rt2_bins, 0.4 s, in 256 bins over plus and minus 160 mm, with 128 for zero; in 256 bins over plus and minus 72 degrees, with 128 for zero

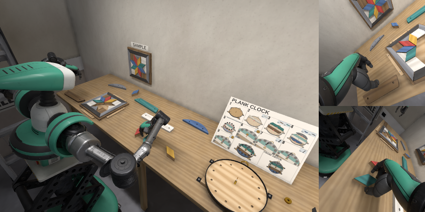R 408 -327 42, -1 0 -100, 1 100 0, 32, tips 15 14 125, 15 79 125, 7 43 74, -10 40 66, -22 39 59. L 403 415 186, 1 0 -100, -100 0 -1, 28, tips 15 -17 124, 15 -77 126, 6 -43 74, -10 -40 66, -22 -39 59. Base. Camera -97 -832 764, 64 52 -57, 64 -77 2

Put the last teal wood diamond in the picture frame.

0 128 127 120 128 128 128 198 128 134 128 128 122 128 128 128 128 128 128 128 128 128 128 128 128 128 128 128 128 179 128 128 128 128 128 128 128 128 128 128 128 128 128 128 128 128 128 128
